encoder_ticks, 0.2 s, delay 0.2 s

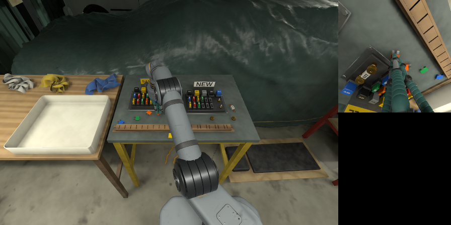R joints -38 22 69 44 -23 80 83, 672 234 21, -1 -1 -100, -100 -1 1, 6. Torso joints 783. Base. Head 0 49. Camera 18 169 754, 66 0 -75, 0 -100 0
1618,2296,2827,2548,1782,2963,2990,6,783,0,0,2048,2049,2603

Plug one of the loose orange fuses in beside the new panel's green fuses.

1620,2294,2836,2544,1784,2958,2991,8,783,0,0,2048,2049,2603
